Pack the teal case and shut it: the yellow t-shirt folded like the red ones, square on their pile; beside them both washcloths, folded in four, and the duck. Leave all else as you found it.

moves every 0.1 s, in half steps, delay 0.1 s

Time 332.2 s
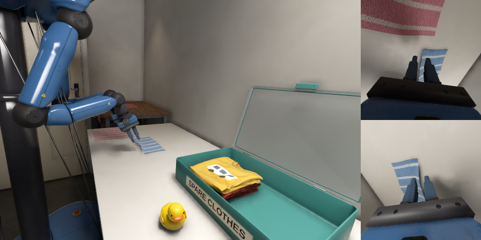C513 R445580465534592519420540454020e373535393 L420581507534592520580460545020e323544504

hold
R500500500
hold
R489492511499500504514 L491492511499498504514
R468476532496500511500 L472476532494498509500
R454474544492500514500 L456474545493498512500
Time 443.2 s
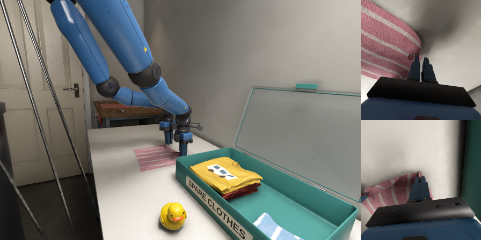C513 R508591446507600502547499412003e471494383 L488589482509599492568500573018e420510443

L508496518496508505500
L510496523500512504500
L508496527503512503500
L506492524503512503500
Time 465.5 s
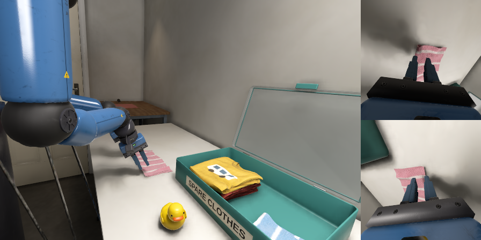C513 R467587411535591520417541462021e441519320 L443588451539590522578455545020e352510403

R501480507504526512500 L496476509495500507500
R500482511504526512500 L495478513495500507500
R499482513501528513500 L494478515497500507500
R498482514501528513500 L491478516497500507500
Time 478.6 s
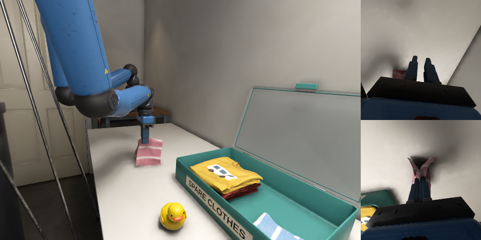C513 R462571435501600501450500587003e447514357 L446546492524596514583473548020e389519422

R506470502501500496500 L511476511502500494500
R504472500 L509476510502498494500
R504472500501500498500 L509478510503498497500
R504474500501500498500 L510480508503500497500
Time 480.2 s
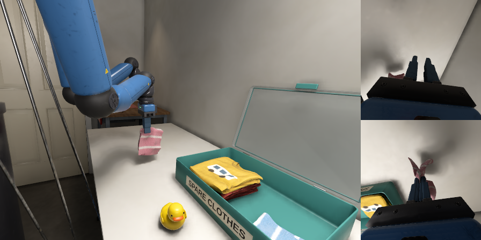C513 R464559436505600502450500587003e447514357 L450537496530594517581466547020e392519427

R513466501504500495500
R517456500505500493500
R522452498506500491500
R527454498504500491500
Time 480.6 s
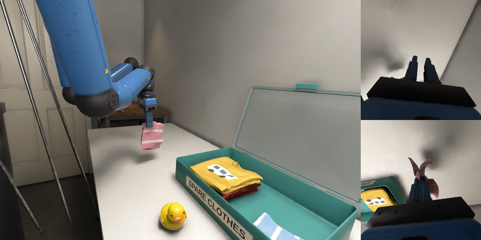C513 R467551436509599505450500587003e447514357 L450537496530594517581466547020e392519427

R530460499504500491500
R535466499506500491500
R538472498505498493500
R540476497
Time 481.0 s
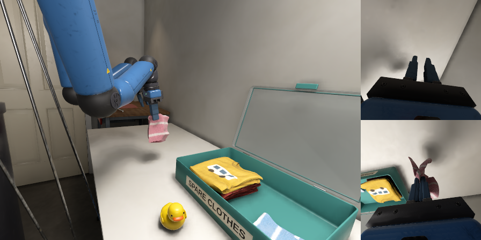C513 R475542435515598509450500587003e449514357 L450537496530594517581466547020e392519427

R543478494501500496500
R549480492502502494500
R553482491
R553486491501500496500
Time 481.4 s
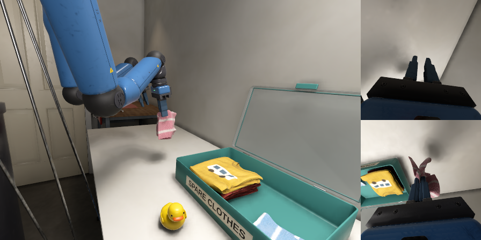C513 R485538434518598511450500587003e451513358 L450537496530594517581466547020e392519427

R554490489
R549492490501500496500
R540496492501500496500
R528498494
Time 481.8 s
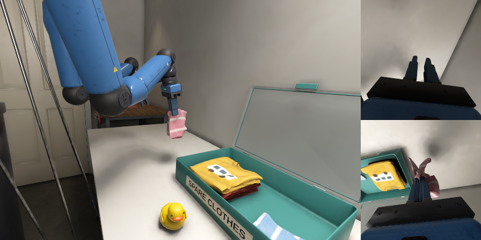C513 R496536432520597512450500587003e455512359 L450537496530594517581466547020e392519427

R514498497501500498500
hold
hold
hold
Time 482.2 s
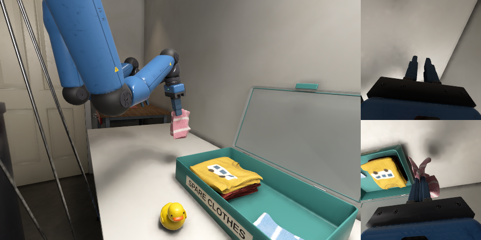C513 R499536431521597512450500587003e456512358 L450537496530594517581466547020e392519427

hold
hold
hold
B500499500
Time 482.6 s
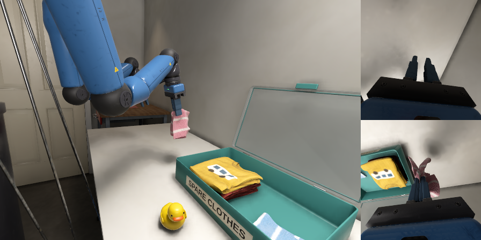C513 R499536431521597512450500587003e456512358 L450537496530594517581466547020e392519427

B500493500
B500482500
B499468500
B499457500
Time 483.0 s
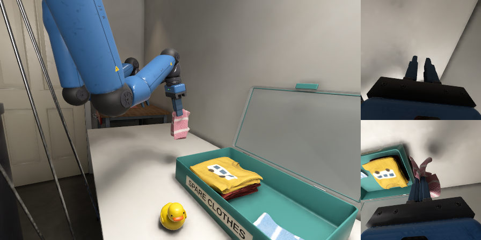C513 R501536428522597511450501587003e458512355 L452538493530594516581466547020e394519425

B499450500
B499447500
B499448500
B499453501
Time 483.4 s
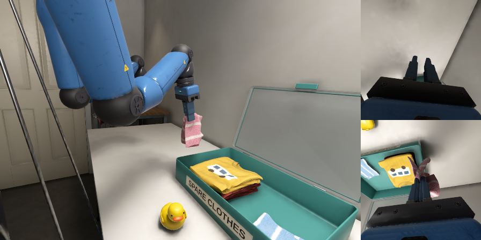C513 R513536407521597512450500587003e468512337 L464537471529594517581466547020e404519406

B499460501
B499470500
B499482500
hold
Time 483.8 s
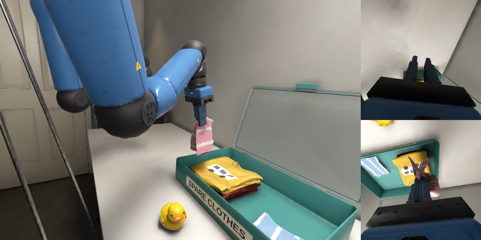C513 R520536392521597512450500587003e477512321 L472537457529594517581466547020e413519390

hold
hold
hold
R501500498
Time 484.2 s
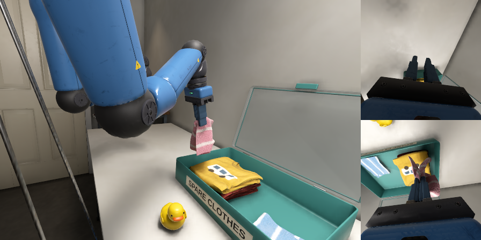C513 R520536393521597512450500587003e477512320 L471537458530594517581466547020e413519389

hold
hold
hold
hold
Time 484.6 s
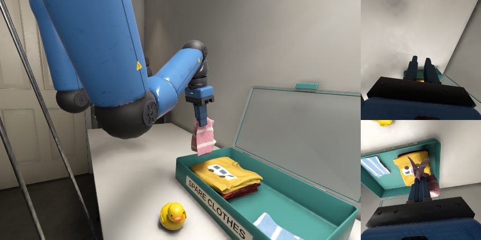C513 R520536392521597512450500587003e477512320 L472537457529594517581466547020e413519389

hold
hold
hold
hold
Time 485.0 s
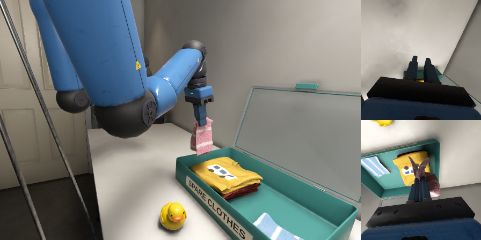C513 R520536393521597512450500587003e477512320 L471537457530594517581466547020e413519389

hold
R510500497
R519500495
R530500490499500502500
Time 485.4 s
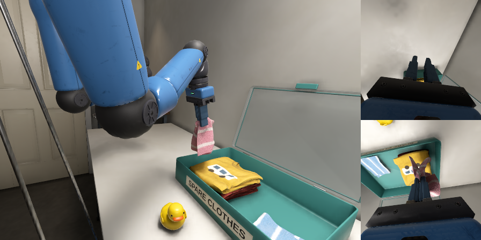C513 R522536392521597512450500587003e478512320 L471537457529594517581466547020e413519389

R540500486
R552500482499500502500
R558500478499500504500
R566500475497500503500
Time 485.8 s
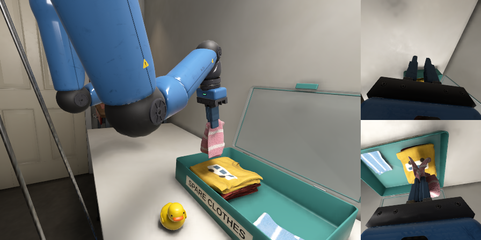C513 R531536389519597511450500586003e481512320 L471537457530594517581466547020e413519389

R572500471497500503500
R574500467
R574500465499500502500
R573500463499500504500
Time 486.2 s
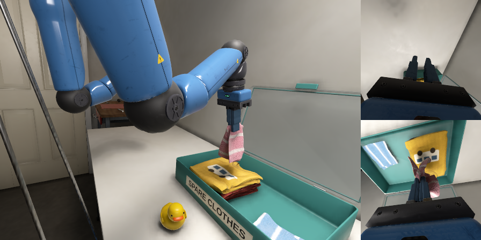C513 R547536382517598510450500586003e489510320 L471537457530594517581466547020e413519389

R570498461497502503500
R567500458497502503500
R565500457499500504500
R562500454499500504500
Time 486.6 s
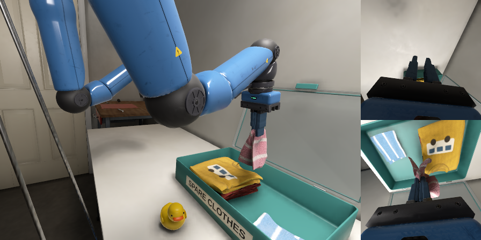C513 R562536373514599508450500587003e497507320 L471537457530594517581466547020e413519389

R559500450
R557500450497500501500
R556500447
R554500446
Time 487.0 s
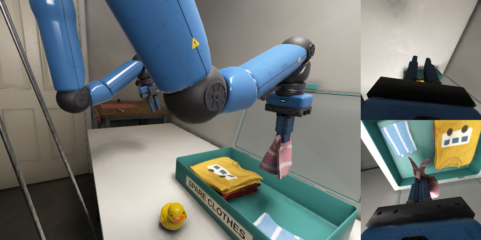C513 R576537362512599507450500587003e505504317 L471537457530594517581466547020e413519389

R555500444499500502500
R555500444
R555500443
R554500440497500501500
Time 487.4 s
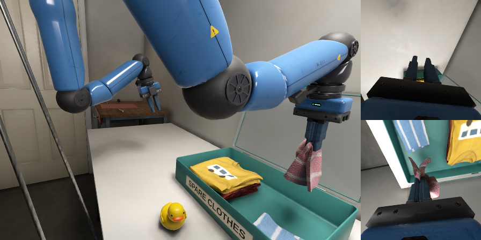C513 R588537350510599506450500587003e512501313 L471537457530594517581466547020e413519389

R554500440
R553500439
R549500438499500502500
R544500440
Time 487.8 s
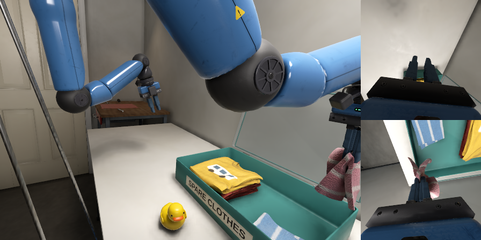C513 R600537337509599505450500587003e519497309 L471537457530594517581466547020e413519389

R539500447
R531500454
R524500462497500501500
R518498471
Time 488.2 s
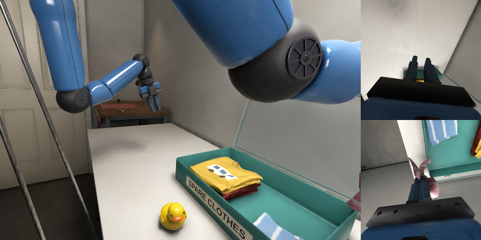C513 R608538325508600505450500586003e526492304 L472537457529594517581466547020e413519389

R513498479
R506500490
hold
hold
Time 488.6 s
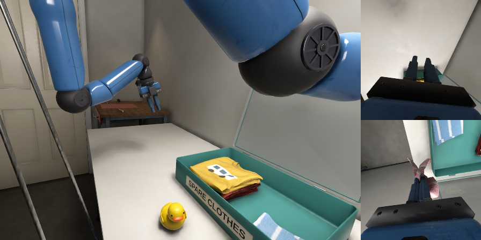C513 R610538322508600504450500586003e528490303 L471537457529594517581466547020e413519389

R498498499
hold
hold
hold
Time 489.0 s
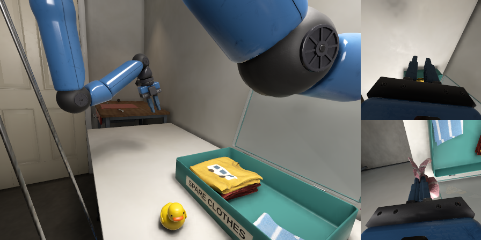C513 R610538321508600504450500586003e528490303 L471537457529594517581466547020e413519389

hold
hold
hold
hold
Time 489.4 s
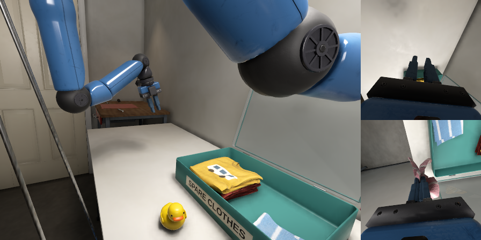C513 R610538321508600504450500586003e528490303 L471537457529594517581466547020e413519389

hold
hold
hold
hold
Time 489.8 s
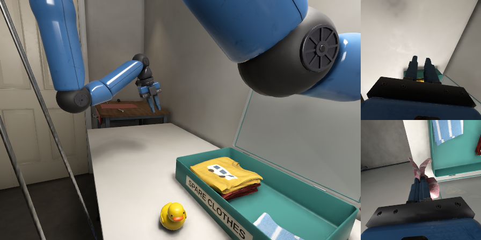C513 R610538321508600504450500586003e528490303 L471537457529594517581466547020e413519389

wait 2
R500504500 L500506500
R500518500e500518500 L500518500e500518500
R500534500e500536500 L500534500e500536500
R500546500e500544500 L500546500e498544499
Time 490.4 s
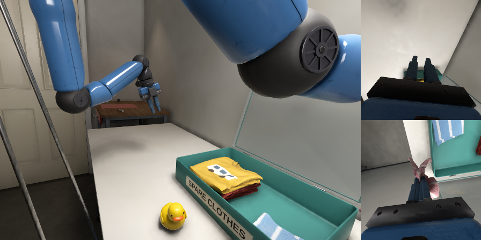C513 R610539321508600504450500586003e528492303 L471539457530594517581466547020e413520388

R502550501e500542500 L500550500e497542497
R500548500e500542500 L500546500e499542497
R498540499e500542500 L498540499e500540500
R498536499e500540500 L498538499e500540500
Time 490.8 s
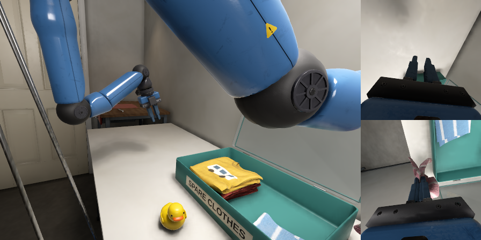C513 R610550322508600504450500586003e528501303 L472550457529594517581466547020e413529388

R500536500e500540500 L498538499e500540500
R500534500e502540501 L500536500e501540503
R500524500e502538501 L500524500e504538506
R500510500 L500510500
